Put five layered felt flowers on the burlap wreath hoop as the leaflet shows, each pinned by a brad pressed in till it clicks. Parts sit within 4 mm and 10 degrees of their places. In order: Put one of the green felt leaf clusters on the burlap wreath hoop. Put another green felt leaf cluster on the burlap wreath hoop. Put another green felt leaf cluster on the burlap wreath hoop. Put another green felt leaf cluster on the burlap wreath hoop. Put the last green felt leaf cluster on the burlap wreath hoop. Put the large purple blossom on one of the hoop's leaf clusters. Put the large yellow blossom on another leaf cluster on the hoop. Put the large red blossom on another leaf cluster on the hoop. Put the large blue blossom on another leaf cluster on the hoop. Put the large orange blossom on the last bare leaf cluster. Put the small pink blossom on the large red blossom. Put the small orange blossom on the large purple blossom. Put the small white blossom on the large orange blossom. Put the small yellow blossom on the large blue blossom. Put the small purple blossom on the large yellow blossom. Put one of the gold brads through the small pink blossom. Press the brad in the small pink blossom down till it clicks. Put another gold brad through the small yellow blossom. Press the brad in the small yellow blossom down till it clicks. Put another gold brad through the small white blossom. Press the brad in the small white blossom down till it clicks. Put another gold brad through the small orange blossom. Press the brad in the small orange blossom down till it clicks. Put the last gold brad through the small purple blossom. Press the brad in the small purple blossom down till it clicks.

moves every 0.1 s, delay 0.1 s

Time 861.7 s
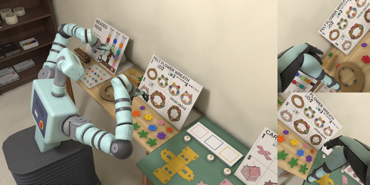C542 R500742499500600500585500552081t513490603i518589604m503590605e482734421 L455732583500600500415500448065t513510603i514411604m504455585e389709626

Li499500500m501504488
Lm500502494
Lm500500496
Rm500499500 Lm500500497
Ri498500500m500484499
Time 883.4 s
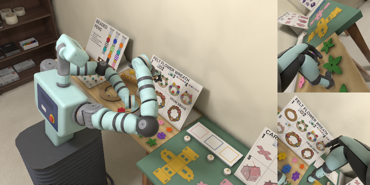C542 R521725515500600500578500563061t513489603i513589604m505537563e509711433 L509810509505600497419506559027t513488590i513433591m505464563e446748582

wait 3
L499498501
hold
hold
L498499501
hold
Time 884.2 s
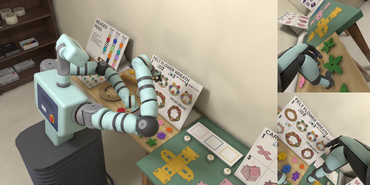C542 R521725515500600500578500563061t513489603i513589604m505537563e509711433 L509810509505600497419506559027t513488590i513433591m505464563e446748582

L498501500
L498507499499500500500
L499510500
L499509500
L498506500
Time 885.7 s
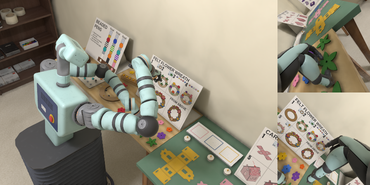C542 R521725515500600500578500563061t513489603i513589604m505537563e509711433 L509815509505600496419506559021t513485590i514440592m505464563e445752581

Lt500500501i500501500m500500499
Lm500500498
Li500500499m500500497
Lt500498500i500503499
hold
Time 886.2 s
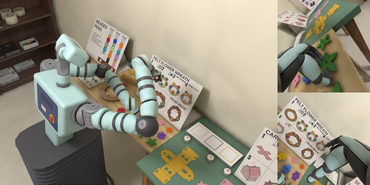C542 R521725515500600500578500563061t513489603i513589604m505537563e509711433 L509815509505600496419506559019t513484590i514441592m505464561e445752581

hold
L499496500
L499490500
L498484502500499499500
L497481505500498499500
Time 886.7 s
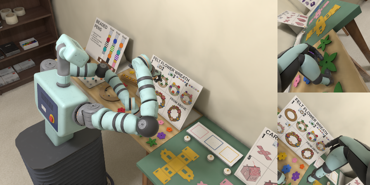C542 R521725515500600500578500563061t513489603i513589604m505537563e509711433 L509814509505600496419506559018t513483590i514442592m505464560e445751582

L494479515500497500500
L491479524500496500500
L488483534500496500500
L486489542500496501500
L485494545500496501500e481492536
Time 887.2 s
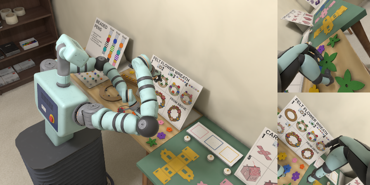C542 R521725515500600500578500563061t513489603i513589604m505537563e509711433 L506804520506600496416507554018t513483590i514442592m505464560e442745593

L484497545500496500500e479493534
L484499545500496500500
L485499545500496501500
L485499545500496501500
L484500545500495501500
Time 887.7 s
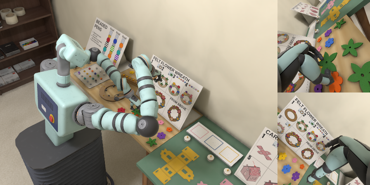C542 R521725515500600500578500563061t513489603i513589604m505537563e508711433 L499802544507600497412508547018t513483590i514442592m505464560e430742612

L485499545500495501500
L485499545500496501500
L485499545501496500500
L485498544501496500500
L485498545500496500500
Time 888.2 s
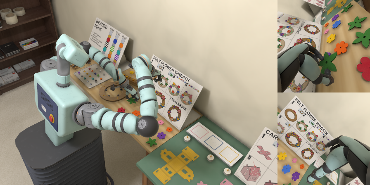C542 R521725515500600500578500563061t513489603i513589604m505537563e508711432 L491803570507600497408507539018t513483590i514442592m505464560e413740626

L485499545500496500500
L485499545500496501500
L485498544500496501500e477489508
L487498540500495500500e480491506
L489498535501495500500
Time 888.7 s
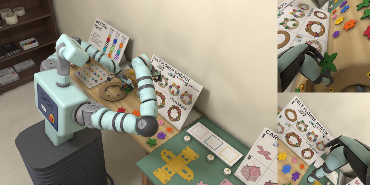C542 R521725515500600500578500563061t513489603i513589604m505537563e508711432 L484803595506600497406507532018t513483590i514442592m505464560e397735634

L490499527501497500500
L493499519500497500500
L496498510
hold
hold
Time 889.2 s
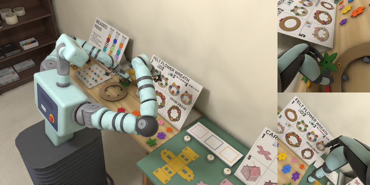C542 R521725515500600500578500563061t513489603i513589604m505537563e508711432 L480802608507600498404507526018t513483590i514442592m505464560e390733636

hold
L499499499
hold
L499499498
hold
L499499499
hold
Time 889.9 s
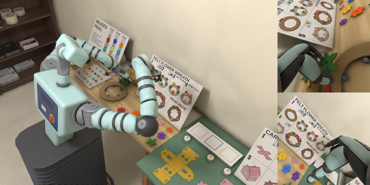C542 R521725515500600500578500563061t513489603i513589604m505537563e508711433 L480803608507600498404507526018t513483590i514442592m505464560e390733636

hold
L499506496
L499514492
L499517493
L498517496501501500500
L498513497
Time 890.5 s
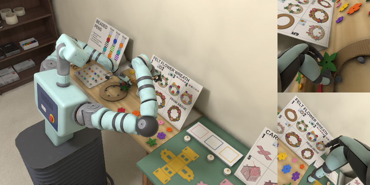C542 R521725515500600500578500563061t513489603i513589604m505537563e508711433 L480809606506600498404507526018t513483590i514442592m505464560e391737635

L499507498500500500500
L499502500
hold
hold
Li500502500m500500499
Li500501500
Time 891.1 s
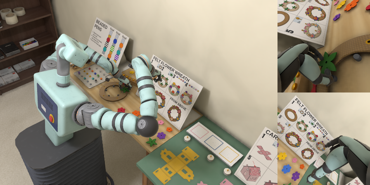C542 R521725515500600500578500563061t513489603i513589604m505537563e508711432 L480812605506600498404506527018t513483590i514442592m505464560e392740635

Lt500501500i500499500m500500501
Lt500502500i500499500m500500501
Lt500503500i500498500
Lt500503500i500497499
L499499499t499504500i500496499
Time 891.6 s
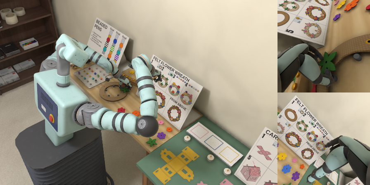C542 R521725515500600500578500563061t513489603i513589604m505537563e508711433 L480812606506600498404506527020t513484590i514440592m505464560e392740635

hold
L499498499t499503500
L499494500t500503500
L499489499t500505500i499497500
L499485495t500501500m500500501
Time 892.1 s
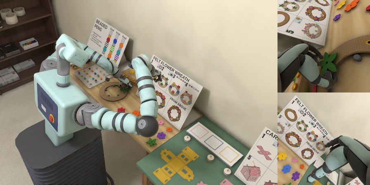C542 R521725515500600500578500563061t513489603i513589604m505537563e508711433 L480811605506600499404506527026t512488590i514436591m505464560e392739635

L499483489500499500500t500499500m500500502
L501484477
L502487466500499500500t501499500
L502492456500498500500
L503496450
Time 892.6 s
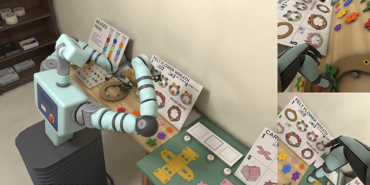C542 R521725515500600500578500563061t513489603i513589604m505537563e508711432 L481804596506600499403506525027t513488590i513434591m505464562e394737635

L503497448500498500500
L503498447
L503498448499499499500e534512483
L503499448499498499500
L503500448500498500500
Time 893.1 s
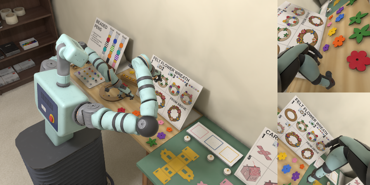C542 R521725515500600500578500563061t513489603i513589604m505537563e508711433 L483803568506600499403506522027t513488591i513434591m505464562e409743628

L502502450500499500500
L501506457500499500500
L501510466500498500500
L500512479
L499512490
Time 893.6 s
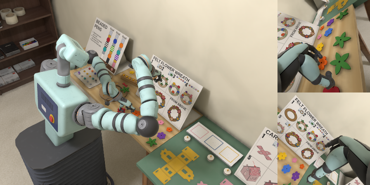C542 R521725515500600500578500563061t513489603i513589604m505537563e508711433 L484806543506600499402506519027t513488591i513434591m505464562e426751614

L499507496
hold
hold
hold
hold
hold
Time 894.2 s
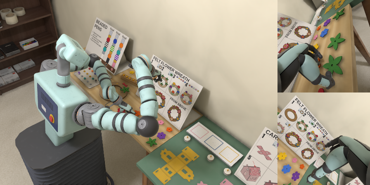C542 R521725515500600500578500563061t513489603i513589604m505537563e508711433 L484810540506600499402506518027t513488591i513434591m505464562e428755612

L498498501
hold
L499498501
hold
hold
L498504499500499499500
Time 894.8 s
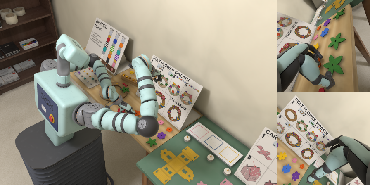C542 R521725515500600500578500563061t513489603i513589604m505537563e508711433 L484810540506600499402506518027t513488591i513434591m505464562e427755612

L497510499
L498510499e499506498
L499508500e500503499
L499505500
L498504500
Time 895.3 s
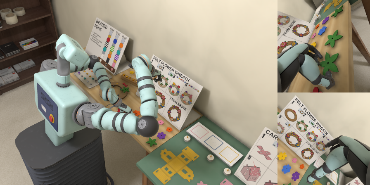C542 R521725515500600500578500563061t513489603i513589604m505537563e508711433 L484814540507600499402507518027t513488591i513433591m505464562e427757611

hold
Lt500498500i500503500
Lt501496500i501505500
hold
Lt501496500i501505500
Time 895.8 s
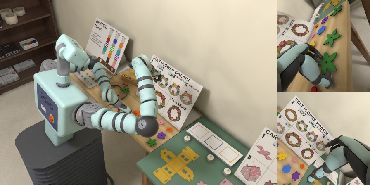C542 R521725515500600500578500563061t513489603i513589604m505537563e509712433 L484815540507600499402507518025t513487590i513436591m505464562e427758611

Li500505500
Li500505500
Lt500502501i500505501
Lt500500501i500501500
L499500501m500500499
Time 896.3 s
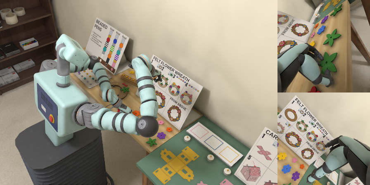C542 R521725515500600500578500563061t513489603i513589604m505537563e509712433 L484815540507600499402507518019t513485590i514443592m505464562e427758611

L499496501t500497500i500501499m500500498
L499491501t500498500
L499484501m500500498
L498479502t500499500i500503499
L497472507
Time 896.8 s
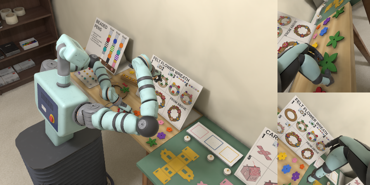C542 R521725515500600500578500563061t513489603i513589604m505537563e509712433 L484811540507600499402507518018t513484590i514442592m505464559e427756612

L496468515500501500500m500500499
L494466524
L491469533500501500500
L487478539500502500500e467476527
L482486543
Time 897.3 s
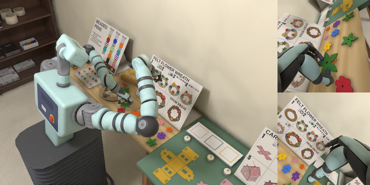C542 R521725515500600500578500563061t513489603i513589604m505537563e509712433 L481795553507600499402507519018t513483591i514442592m505464558e420743621

L478493543500501501500
L476499542
L474504542500501500500
L473507541
L473507540500501501500
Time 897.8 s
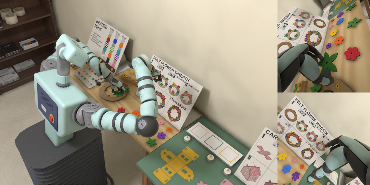C542 R521725515500600500578500563061t513489603i513589604m505537563e508711432 L469794577507600498403508522018t513483591i514442592m505464558e395737634

L473507540500501501500
L473507540500501500500
L473507540500501500500
L473508540500501501500
L474508539500501501500
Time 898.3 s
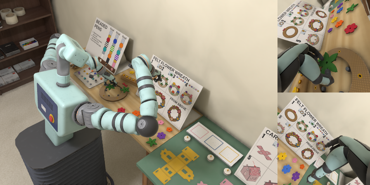C542 R521725515500600500578500563061t513489603i513589604m505537563e508711432 L455798599507600498403507524018t513483591i514442592m505464558e369732637

L476506536500501500500
L479505531501501500500e482488495
L484504524
L489502517500501500500
L493501509
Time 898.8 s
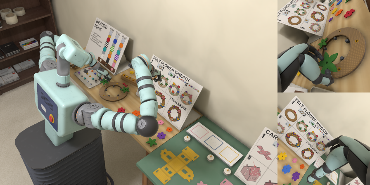C542 R521725515500600500578500563061t513489603i513589604m505537563e509712433 L444802617507600498403507525018t513483591i514442592m505464558e355726634

hold
hold
L500498499
hold
L500500498
L500506495501501501500
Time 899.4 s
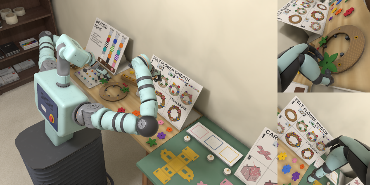C542 R521725515500600500578500563061t513489603i513589604m505537563e509712433 L443802618507600498404507525018t513483591i514442592m505464558e354726634

L499513492
L499516493
L500516494
L500512497
L499507498
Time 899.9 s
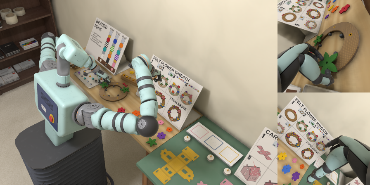C542 R521725515500600500578500563061t513489603i513589604m505537563e509712433 L443810616506600498404506526018t513483591i514442592m505464558e357730635

L499502499
hold
hold
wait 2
L500499499
L500499498
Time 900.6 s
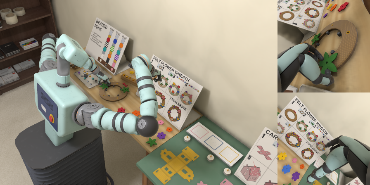C542 R521725515500600500578500563061t513489603i513589604m505537563e509712433 L443812615506600498404506526018t513483591i514442592m505464558e357731635

hold
hold
L499499499501501500500
hold
L499498500500500500500
